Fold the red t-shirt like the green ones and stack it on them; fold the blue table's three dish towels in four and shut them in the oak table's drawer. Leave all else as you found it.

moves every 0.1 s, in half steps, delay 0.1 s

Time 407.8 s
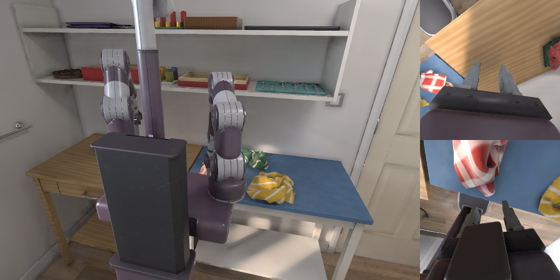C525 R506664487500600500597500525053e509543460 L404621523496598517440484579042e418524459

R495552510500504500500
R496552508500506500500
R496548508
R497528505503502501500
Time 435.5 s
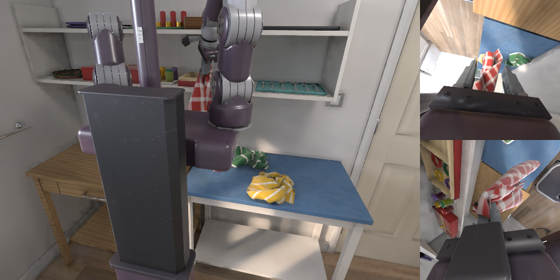C525 R494538502487584552533553422006e515455412 L429601512563577490515500599057e403495490

B498506500
B496515500
B494525500
B492534500
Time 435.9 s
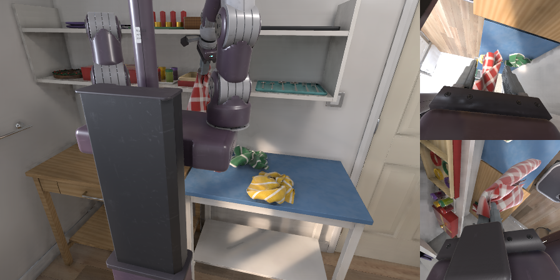C525 R491538502487584552533553422006e512455412 L427601512563577490515500599057e400495490

B489542500
B487549500
B486555500
B485559500
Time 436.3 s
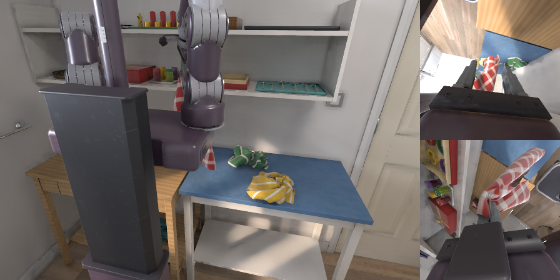C525 R473538501487584552533553422006e494455412 L409601512563577490515500599057e382495490

B484562500
B484564500
B483564500
B484563500
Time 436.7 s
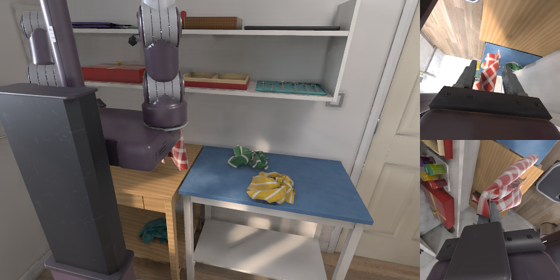C525 R442538501487584552533553422006e467455411 L378601511563577490515500599057e354495489

B485560500
B486556500
B487549500
B489543500
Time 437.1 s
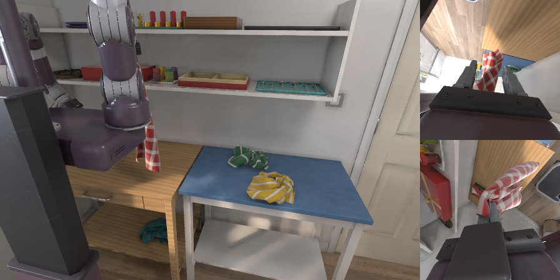C525 R415538500488585552534553422006e440455411 L351601511564577490515500599057e328495489

B491535500
B493526500
B495517500
hold
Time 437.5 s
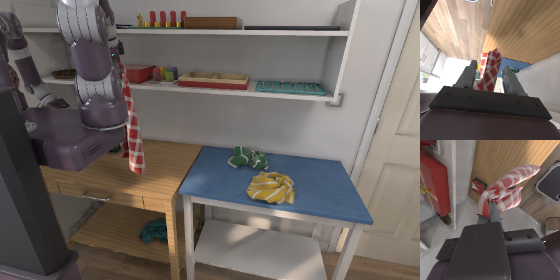C525 R401538500488585552534553422006e424455410 L337601510564576490515500599057e312495488

hold
hold
hold
hold
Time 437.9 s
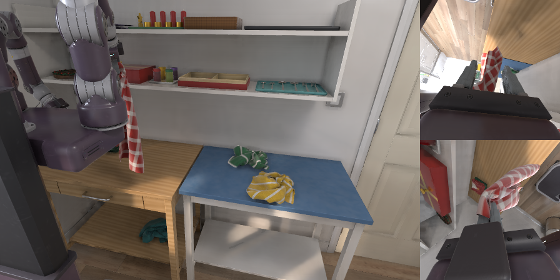C525 R401538500487584552533553422006e422455410 L337601510563577490515500599057e310495488

hold
hold
hold
hold
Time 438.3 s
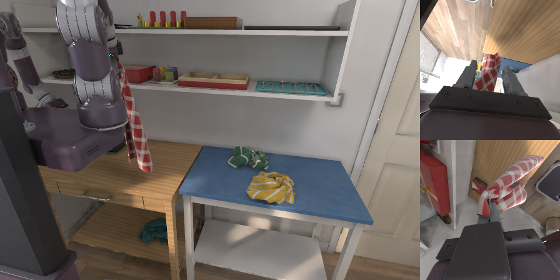C525 R400538500487584552533553422006e422455410 L336601510564577490515500599057e310495488

hold
hold
hold
hold
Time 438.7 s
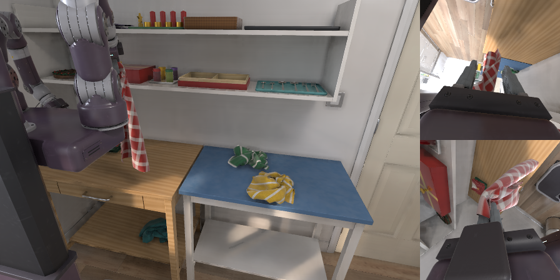C525 R401538500487584552533553422006e422455410 L337601510563577490515500599057e310495488

hold
hold
hold
hold
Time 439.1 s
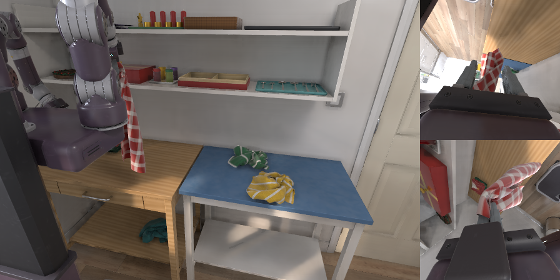C525 R401538500487584552533553422006e422455410 L336601510563577490515500599057e310495488

hold
hold
hold
hold
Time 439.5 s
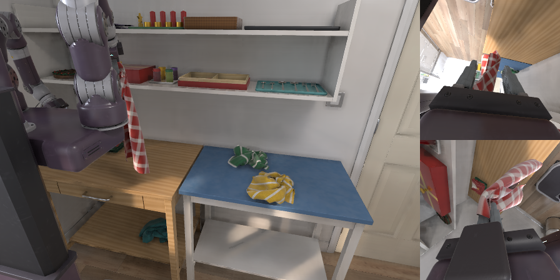C525 R401538500487584552533553422006e422455410 L336601510563577490515500599057e310495488

hold
hold
hold
hold
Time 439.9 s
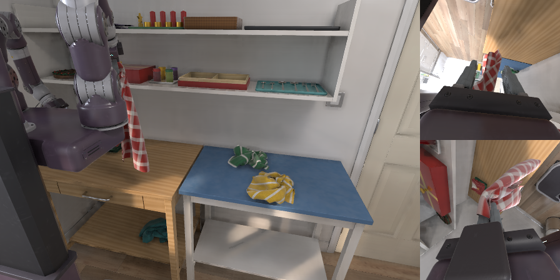C525 R401538500487584552533553422006e422455410 L336601510563577490515500599057e310495488

hold
hold
hold
hold
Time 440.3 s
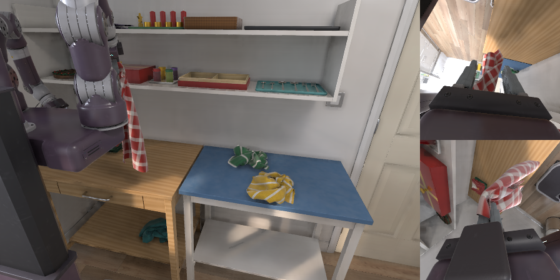C525 R401538500487584552533553422006e422455410 L336601510563577490515500599057e310495488

hold
hold
hold
hold
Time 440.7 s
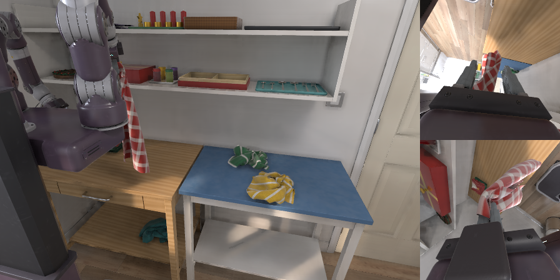C525 R401538500487584552533553422006e422455410 L336601510563577490515500599057e310495488

hold
hold
hold
hold
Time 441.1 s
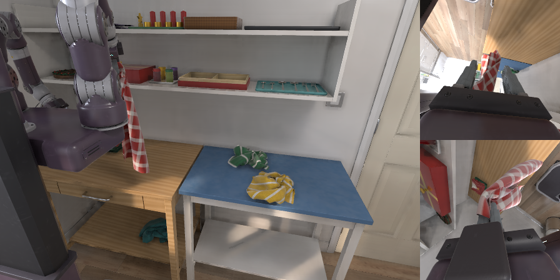C525 R401538500487584552533553422006e422455410 L336601510563577490515500599057e310495488

hold
hold
hold
hold
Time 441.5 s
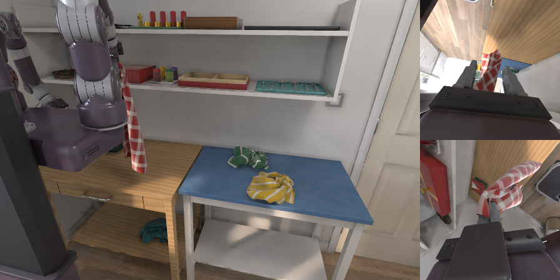C525 R401538500487584552533553422006e422455410 L336601510563577490515500599057e310495488

hold
hold
hold
hold
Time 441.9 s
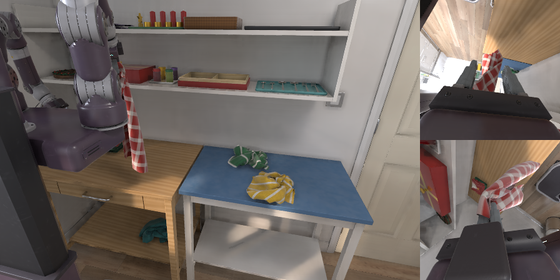C525 R401538500487584552533553422006e422455410 L336601510563577490515500599057e310495488

hold
hold
hold
hold
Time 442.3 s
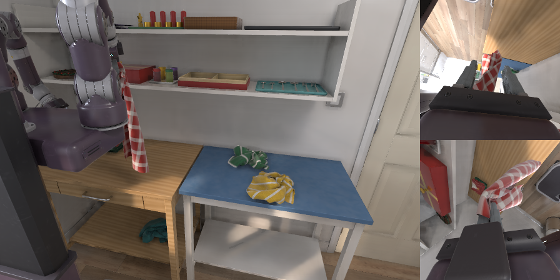C525 R401538500487584552533553422006e422455410 L336601510563577490515500599057e310495488

hold
hold
hold
hold
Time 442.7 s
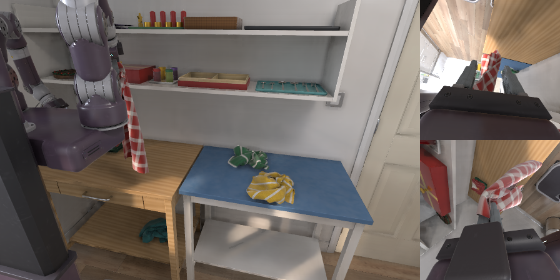C525 R401538500487584552533553422006e422455410 L336601510563577490515500599057e310495488

R504498505501504502500 L506496498499494509500
R505498511501506502500 L512496498497488518500
R508500512501508504500 L516494499496484522500
R511498513501508504500 L518494498496484522500
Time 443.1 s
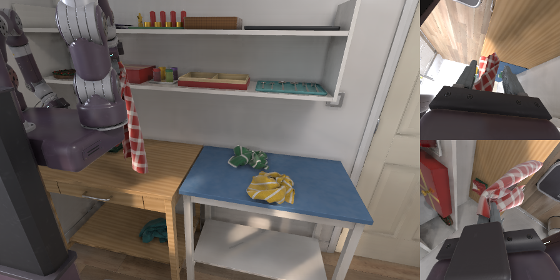C525 R401538502488584552531553421006e422455412 L338601510557582492509503600057e312492487

R511498513501508504500 L518492497498484521500
R508498512501508504500 L518492497498482521500
R506498513501508504500 L518494498500482519500
R506498513501508504500 L518494498502484518500
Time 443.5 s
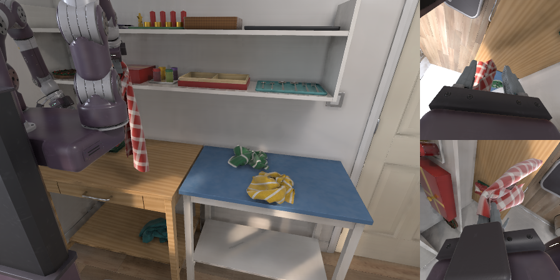C525 R403539505489584553525554420006e421455415 L341600510546589497497505600057e320486484

R509498514501510504500 L518494498502482518500
R508498512501508502500 L520492498502482518500
R508498512501508502500 L520492496503482518500
R508498512501508504500 L522492495503482518500
